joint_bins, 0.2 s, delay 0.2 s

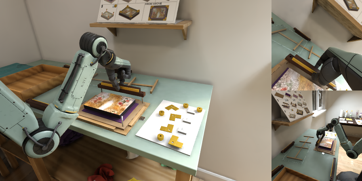R joints 49 13 131 15 -102 -13, 460 -325 87, 11 -6 -99, 88 -46 12, 6, tips 19 39 148, 21 74 149, 8 54 76, -14 52 68. Torso joints 518. Base. Camera -224 -425 411, 89 4 -46, 2 -100 -3

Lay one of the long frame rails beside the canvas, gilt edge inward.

128 126 127 128 131 127 0 128 128 128 128 128 128 128 128 128 128 128 128 128 128 128 128
